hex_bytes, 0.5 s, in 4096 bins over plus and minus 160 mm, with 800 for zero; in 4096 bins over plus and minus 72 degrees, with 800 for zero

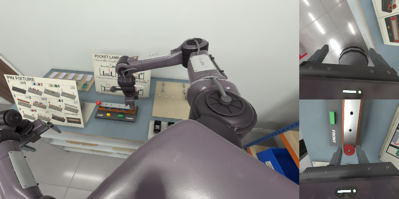R -107 588 412, 0 100 0, -3 0 100, 38. L -514 575 192, 0 100 0, 65 0 76, 110. Base. Head -49 52. Camera 681, 0 79 62, 100 0 0

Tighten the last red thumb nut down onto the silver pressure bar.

8057FD8057FA7FF155A83800800800800800800000800800800800800
